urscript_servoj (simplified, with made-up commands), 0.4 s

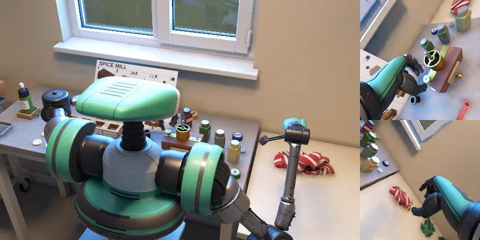R joints 4 39 42 133 54 -86 -19, 424 -426 250, 40 -21 -89, 90 29 34, 36, tips 15 12 124, 15 82 126, 6 44 74, -10 40 66, -21 39 60. L joints 92 46 -90 105 67 -57 33, 536 85 129, 1 3 -100, -85 52 1, 33, tips 16 -23 124, 24 -70 125, 6 -71 125, -10 -40 66, -21 -39 60. Torso joints 279. Base. Camera -707 -373 1064, 79 25 -57, 31 -95 0
right: servoj([0.0711, 0.6725, 0.7243, 2.3128, 0.9484, -1.5003, -0.3268])
right: rq_move(161)
right: set_thumb([0.015, 0.012, 0.124])
right: set_index([0.015, 0.082, 0.126])
right: set_middle([0.006, 0.044, 0.074])
right: set_ring([-0.010, 0.040, 0.066])
right: set_little([-0.021, 0.039, 0.060])
left: servoj([1.5984, 0.8095, -1.5672, 1.8341, 1.1637, -0.9980, 0.5809])
left: rq_move(167)
left: set_thumb([0.016, -0.023, 0.124])
left: set_index([0.024, -0.070, 0.125])
left: set_middle([0.006, -0.071, 0.125])
left: set_ring([-0.010, -0.040, 0.066])
left: set_little([-0.021, -0.039, 0.060])
set_torso([0.279])
set_base([0.000, 0.000, 0.0000])

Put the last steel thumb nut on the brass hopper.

right: rq_move(106)
right: set_thumb([0.015, -0.003, 0.125])
right: set_index([0.019, 0.096, 0.126])
right: set_middle([0.005, 0.057, 0.108])
left: set_thumb([0.016, -0.022, 0.124])
left: set_index([0.024, -0.071, 0.125])
left: set_ring([-0.010, -0.041, 0.066])
left: set_little([-0.022, -0.039, 0.059])
set_base([0.000, 0.000, 0.0003])
